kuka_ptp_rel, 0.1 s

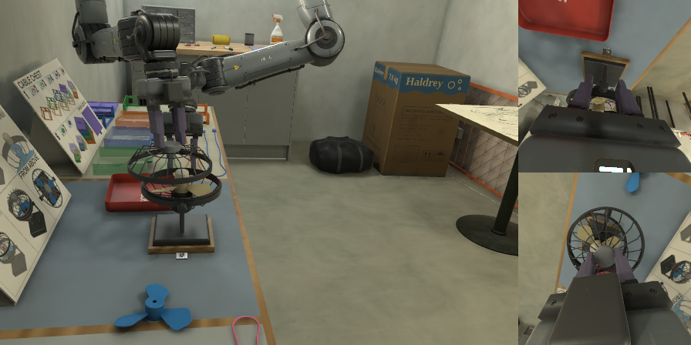R joints 4 -4 -30 100 -7 -93 4, 433 0 233, 18 12 -98, 54 -84 0, 37. L joints 26 24 -97 102 21 -78 78, 311 18 131, 47 2 -88, -4 100 0, 42. Torso joints 663. Base. Camera 1273 65 514, -92 13 -38, 11 99 7

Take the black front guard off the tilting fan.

R: PTP_REL {A1 0.50, A2 0.01, A3 2.81, A4 -0.43, A5 0.39, A6 0.06, A7 -0.51}
R: GRIP(0.0)
L: PTP_REL {A1 -2.48, A2 0.91, A3 4.40, A4 2.88, A5 -2.70, A6 -1.16, A7 -3.00}
